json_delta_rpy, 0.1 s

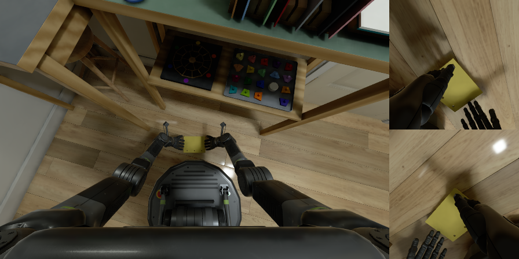R 385 -34 141, 1 96 -29, 1 -29 -96, 29, tips 55 104 74, 26 141 100, 5 153 102, -17 145 97, -40 122 85. L 386 34 141, 0 -96 -29, -1 -29 96, 29, tips 56 -104 74, 26 -141 100, 4 -154 101, -18 -145 97, -40 -123 85. Base. Head 0 52. Camera 276 0 1027, 21 0 -98, 0 -100 0

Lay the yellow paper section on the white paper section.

{"right": {"position": {"x": -0.5, "y": 0.2, "z": -0.5}, "grip": 0.14}, "left": {"position": {"x": 0.1, "y": 0.0, "z": -0.3}, "grip": 0.14}}
